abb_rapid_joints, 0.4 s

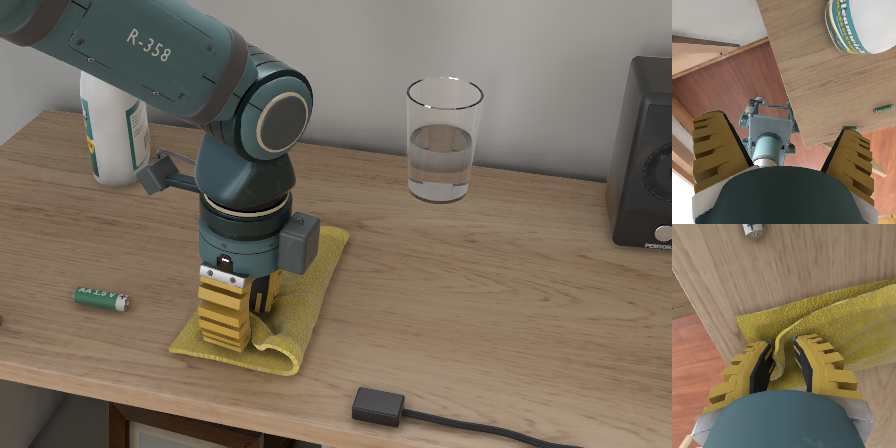R joints 39 53 17 77 -37 52 -117, 577 -436 821, -3 8 -100, 93 38 0, 22. L joints -27 43 -2 93 -20 55 38, 546 -26 1000, 0 0 -100, 0 -100 0, 87. Torso joints 98. Camera 198 -884 1292, 62 56 -55, 67 -74 1
T_ROB_R: MoveAbsJ [38.6,52.5,17.3,76.8,-36.5,52.0,-117.3], vmax, fine, tool0;
T_ROB_R: g_MoveTo 22.3;
T_ROB_L: MoveAbsJ [-26.9,43.2,-2.5,92.7,-20.3,54.6,38.3], vmax, fine, tool0;
T_ROB_L: g_MoveTo 87.0;
Set_torso [97.6];

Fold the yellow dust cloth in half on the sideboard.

T_ROB_R: MoveAbsJ [37.5,53.8,17.4,74.4,-36.3,53.3,-117.1], vmax, fine, tool0;
T_ROB_R: g_MoveTo 7.4;
